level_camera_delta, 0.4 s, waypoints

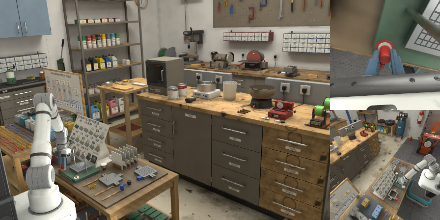R -715 895 1776, -6 99 -14, 93 0 -38, 20. Base. Camera 954, -1 29 96, 100 5 0

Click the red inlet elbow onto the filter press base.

R500499500500500500518 B500500500
